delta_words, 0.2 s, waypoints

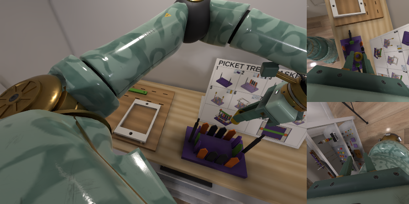R 241 833 -274, 21 76 62, -37 65 -67, 34. L 254 305 236, -33 89 31, 70 1 71, 24. Base. Head 54 47. Camera 1372, 0 73 69, 100 0 0

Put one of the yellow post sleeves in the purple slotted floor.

R right 0 tipaway 0 L right 53 down 2 near 17 ccw 8 tipright 1 close 24 B500500500
